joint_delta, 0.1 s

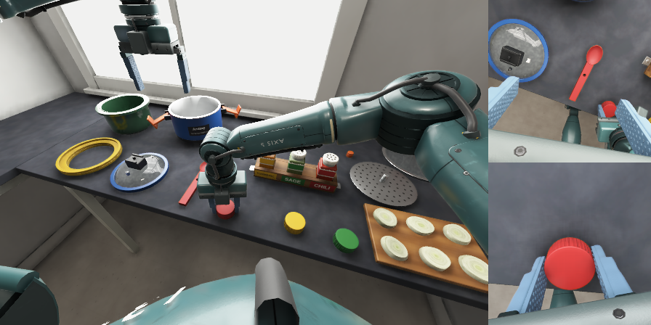R joints 100 -4 -111 87 -78 69 -102, 386 94 16, 0 0 -100, 17 -99 0, 49. L joints 124 34 -111 67 -65 100 -151, 540 263 280, 0 1 -100, 0 -100 -1, 110. Torso joints 306. Base. Camera 112 10 440, 73 9 -67, 12 -99 0

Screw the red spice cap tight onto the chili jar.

R513509512507510512492491 L500500500501500500500500 B500500500
